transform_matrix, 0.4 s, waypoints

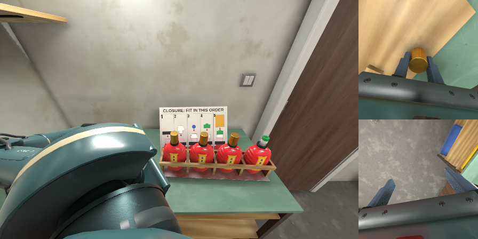R 377 -299 343, 0 0 -100, 0 100 0, 110. L -18 681 42, 0 0 -100, -15 -99 0, 35. Base. Head 56 32. Camera 79 74 595, 47 70 -54, 83 -56 0
right matrix: -1.000 0.002 0.001 0.377 0.002 1.000 -0.001 -0.299 -0.001 -0.001 -1.000 0.343; gripper: 0.110
left matrix: 0.989 -0.147 -0.001 -0.018 -0.147 -0.989 -0.005 0.681 0.000 0.005 -1.000 0.042; gripper: 0.035
base: 0.000 0.000 0.000
head: 0.977 0.566

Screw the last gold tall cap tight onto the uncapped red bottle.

left matrix: 0.985 0.170 -0.001 0.050 0.170 -0.985 0.003 0.629 0.000 -0.003 -1.000 0.159; gripper: 0.030
